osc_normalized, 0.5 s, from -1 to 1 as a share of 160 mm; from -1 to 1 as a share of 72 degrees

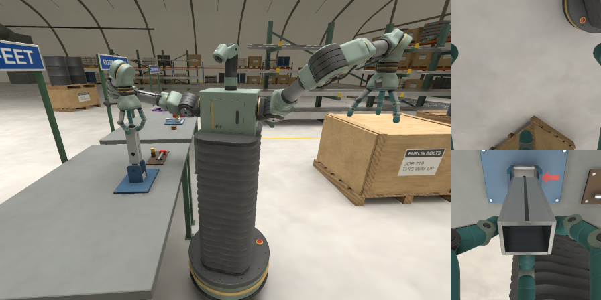R 283 -379 264, -3 3 -100, -98 21 4, 38, tips 0 -33 146, 29 18 147, -12 8 141. L 165 587 359, 0 0 -100, 0 -100 0, 142, tips 0 82 147, 71 -41 147, -71 -41 147. Base. Camera 1054 217 516, -91 -21 -37, -23 97 1

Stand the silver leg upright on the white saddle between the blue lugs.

[-0.002, 0.000, -0.285, 0.002, -0.002, -0.001, 0.67, 0.000, 0.000, 0.000, 0.000, 0.000, 0.000, -0.007, 0.004, 0.005, 0.000, 0.000, 0.000, 0.000, 0.000, 0.000, -1.00, 0.000, 0.000, 0.000, 0.000, 0.000, 0.000, 0.000, 0.000, 0.000, 0.000, 0.000, 0.000]
